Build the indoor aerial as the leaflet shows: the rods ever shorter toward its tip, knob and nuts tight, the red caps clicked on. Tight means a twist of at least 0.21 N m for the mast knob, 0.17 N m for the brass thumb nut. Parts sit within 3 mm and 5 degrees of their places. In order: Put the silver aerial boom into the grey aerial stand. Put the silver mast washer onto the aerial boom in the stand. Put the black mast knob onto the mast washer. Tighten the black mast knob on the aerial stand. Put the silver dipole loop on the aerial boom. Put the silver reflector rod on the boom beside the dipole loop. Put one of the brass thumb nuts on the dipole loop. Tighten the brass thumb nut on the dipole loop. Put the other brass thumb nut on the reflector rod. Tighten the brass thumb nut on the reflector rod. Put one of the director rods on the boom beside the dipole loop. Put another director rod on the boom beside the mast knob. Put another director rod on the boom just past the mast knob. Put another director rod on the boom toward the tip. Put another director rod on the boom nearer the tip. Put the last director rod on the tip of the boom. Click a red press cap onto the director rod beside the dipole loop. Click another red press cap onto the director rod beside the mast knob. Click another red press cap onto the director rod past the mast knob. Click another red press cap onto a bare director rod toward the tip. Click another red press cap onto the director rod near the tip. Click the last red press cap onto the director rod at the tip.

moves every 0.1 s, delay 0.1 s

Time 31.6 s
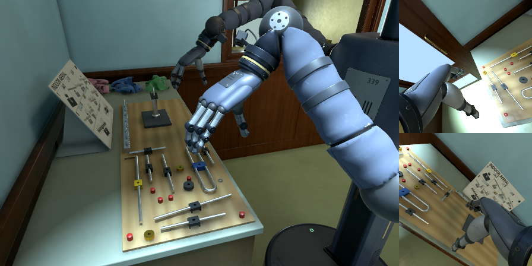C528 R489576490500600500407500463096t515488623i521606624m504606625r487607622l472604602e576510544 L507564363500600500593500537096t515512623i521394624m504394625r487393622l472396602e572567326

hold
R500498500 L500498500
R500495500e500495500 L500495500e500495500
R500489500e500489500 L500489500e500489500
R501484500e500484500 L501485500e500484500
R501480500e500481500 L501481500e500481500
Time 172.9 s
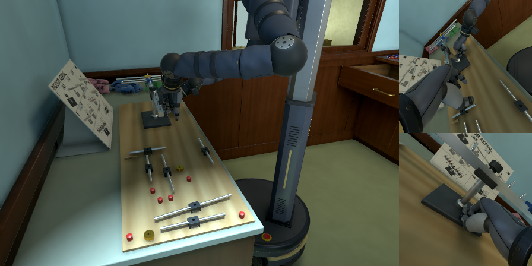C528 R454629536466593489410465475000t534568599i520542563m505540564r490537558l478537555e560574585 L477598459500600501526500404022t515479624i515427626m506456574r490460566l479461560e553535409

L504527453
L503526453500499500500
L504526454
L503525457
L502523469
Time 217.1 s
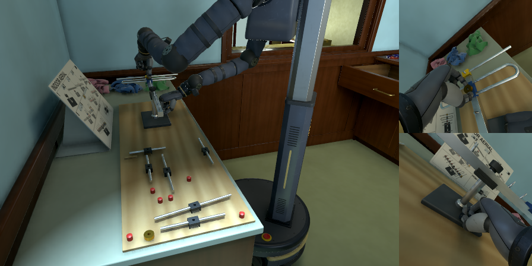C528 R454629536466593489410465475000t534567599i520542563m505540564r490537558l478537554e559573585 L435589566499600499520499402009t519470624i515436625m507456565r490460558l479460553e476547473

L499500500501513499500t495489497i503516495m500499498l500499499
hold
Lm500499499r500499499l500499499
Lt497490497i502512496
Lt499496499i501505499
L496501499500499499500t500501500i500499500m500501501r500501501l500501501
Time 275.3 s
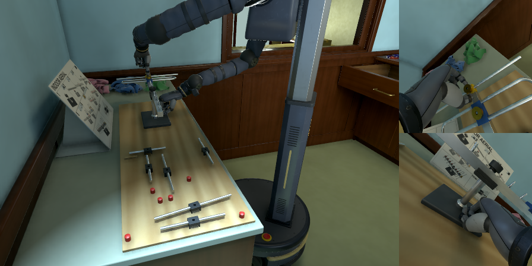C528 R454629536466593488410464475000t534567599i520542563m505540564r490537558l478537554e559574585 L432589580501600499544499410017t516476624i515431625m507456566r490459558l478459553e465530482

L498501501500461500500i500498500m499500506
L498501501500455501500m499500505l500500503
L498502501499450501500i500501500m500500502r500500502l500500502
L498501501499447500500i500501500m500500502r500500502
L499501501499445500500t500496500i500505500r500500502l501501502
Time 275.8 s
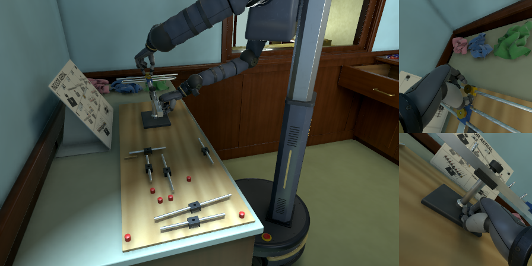C528 R454629536466593488410464475000t534567599i520542563m505540564r490537558l478537554e559574585 L431588580501600500597499476019t516477624i515429625m506457573r490460564l478461558e469537494

L499502501499445500500t499496500i500507500e517502553
L499502500499451500500i500505500
L499501500498471500500t500497500i500505500
L500502500498490500500t501500500i500501500
Rt498490508 Lt501494499i501507498m500500499r500499499l500500499
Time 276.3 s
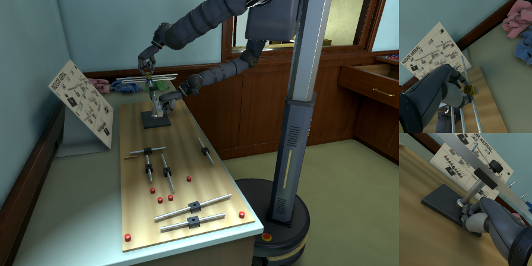C528 R454629536466593488410464475000t534567599i520542563m505540564r490537558l478537554e559573585 L431588580500600500591500542012t515473624i515435626m506457574r490460566l479461559e476537513

Lt501489497i502512496m500500497r500500497l500500498
Lt501490498i501510497l501500497
Lt501490497i501510497m500500497r500500497
L498501500500514499500m500500497r500500497l501499497
L498501500501537499500m500500497r500500497e485502462
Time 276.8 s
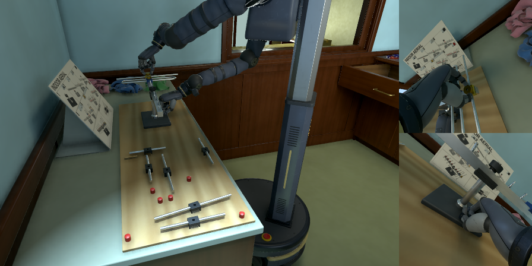C528 R454629536466593488410464475000t534567599i520542563m505540564r490537558l478537554e559573585 L432588580500600499592500540009t515471624i516437625m506457570r490460562l479461556e475537510

L498501499501550499500m500500497r500500497l500500498
L498501499500554499500t500490498i502510497m500500497r500500497l500500498
L499501500500555499500t499488497i502512497m500500497l500500498e485491455
L499501500501555499500t498487497i502513496m500500497r499499498l500499498
L498501499501550499500e488481472
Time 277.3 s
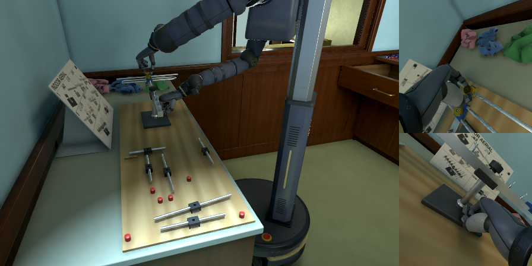C528 R454629536466593488410464475000t534567599i520542563m505540564r490537558l478537554e559574585 L432588580500600498579499439009t517470624i516437625m506456565r490460558l479460552e467534487

L498501499501542499500i502514495m500499498l500499499
L498502499501538499500r500498499l500499499
Rt499490508 L498501499501536499500
L497501499501535499500
L497501499501535499500
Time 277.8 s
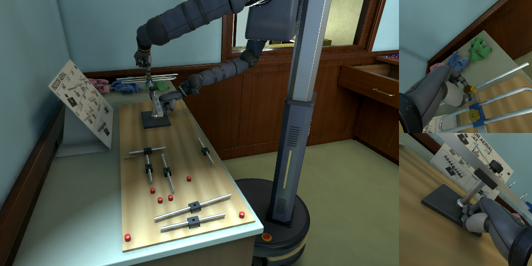C528 R454629536466593488410464475000t534567599i520542563m505540564r490537558l478537554e559573585 L432589580500600499518499402009t516470624i515437625m507455563r490458556l478459551e464528484

L497501500501528499500t499494498i501508498
L498501500501514499500t499500500i500500501
L498501499500495499500t500501500i500498500
L497502499499478499500t500502500i500497500
L498502499500468500500t500504500i500497499
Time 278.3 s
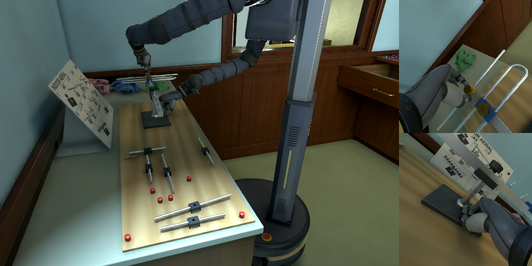C528 R454629536466593488410464475000t534567599i520542563m505540564r490537558l478537554e559573585 L432588580501600499503499400011t516471624i515435625m507455563r490458556l478459551e464528485

L499501500500465500500i500498500
L499501501500464500500i500498500
L498501501500464500500i500499500
L498501501500461500500t500501500m500501505r500501504l501502502
L498501501500454500500t499501500i500499500m500500506l500502505
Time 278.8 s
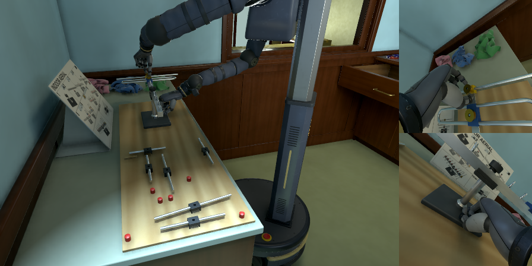C528 R454629536466593488410464475000t534567599i520542563m505540564r490537558l478537554e559573585 L432589580501600500570499429017t516475624i515431625m507456564r490458557l479459551e465530484

L498501501500449500500t499502500m500500506r500503504l500501504
L498502501499446500500m500500503r500501505l500500503
L499502501499445500500t500496500i500504500m500501506r500500506l501500505e514507549
L500502501499445500500
L499501500498454500500t500496500i500504500
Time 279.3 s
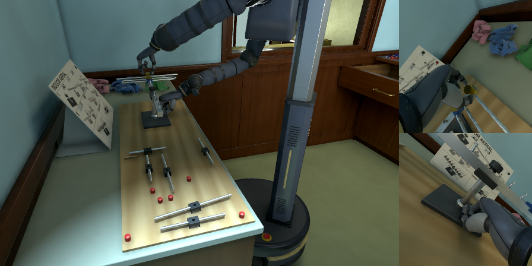C528 R454629536466593488410464475000t534567599i520542563m505540564r490537558l478537554e559574585 L431588580500600501599500511015t515474624i515432625m507457572r490460565l479461558e472536505

L500502499498475499500t500501500i500504500
Li500504500
Lt500495499i501505499m500499499r500500499l500500499
L499502500500509500500t501488498i502510497m500500497r500500497l500500497
L498502501500530500500e488501470
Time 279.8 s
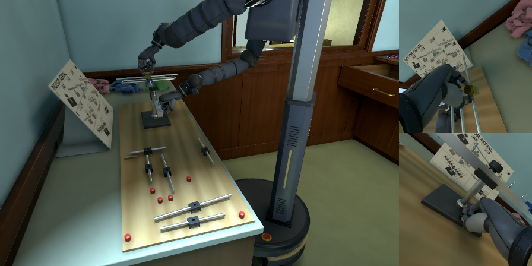C528 R454629536466593488410464475000t534567599i520542563m505540564r490537558l478537554e559574585 L432588580500600500593500538010t516472624i516436625m507456573r490459565l479461559e474536511

L498501501500547499500t500489498i501510497m500500497r500500497l501500497
L498501500500553499500t501489497i501511496m500500497r500500497l501499498e483495451
L498502500501554499500t501487496i501513496m500500497r500500497l501499498
L499502500501555499500t501486496i502514496m500500497r500500497l500500498
L499501500501552499500m500500497r500500497l500500498e488482469
